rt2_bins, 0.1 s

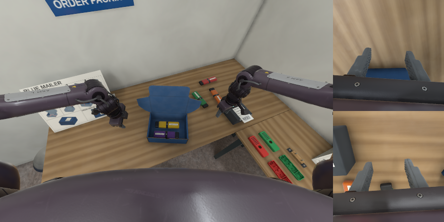R 503 -331 135, 0 0 -100, -42 91 0, 55. L 447 240 143, 16 -1 -99, 99 -4 16, 58. Base. Head 0 57. Camera 125 0 756, 54 0 -84, 0 -100 0

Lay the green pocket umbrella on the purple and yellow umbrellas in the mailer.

0 133 120 125 129 129 119 129 128 128 128 128 128 128 120 128 128 128 128 128
